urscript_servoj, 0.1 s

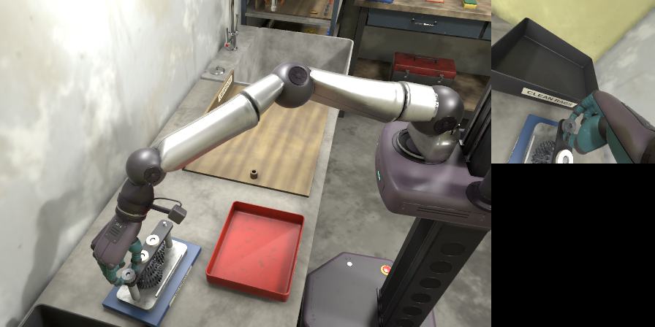R joints -13 78 57 39 -39 45 -28, 670 439 990, 0 0 -100, 42 91 0, 13, tips 14 27 125, 16 65 125, 7 45 69, -10 41 62, -22 41 56. Torso joints 773. Base. Camera 357 810 1697, 13 -72 -68, -98 -20 1
servoj([-0.2342, 1.3601, 0.9866, 0.6844, -0.6866, 0.7884, -0.4830])
rq_move(221)
set_thumb([0.014, 0.027, 0.125])
set_index([0.016, 0.065, 0.125])
set_middle([0.007, 0.045, 0.069])
set_ring([-0.010, 0.041, 0.062])
set_little([-0.022, 0.041, 0.056])
set_torso([0.773])
set_base([0.000, 0.000, 0.0000])

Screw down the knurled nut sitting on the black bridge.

servoj([-0.2353, 1.3582, 0.9854, 0.6852, -0.6868, 0.7900, -0.4798])
rq_move(205)
set_thumb([0.015, 0.023, 0.125])
set_index([0.015, 0.069, 0.125])
set_little([-0.021, 0.041, 0.055])
set_base([0.000, 0.000, 0.0002])
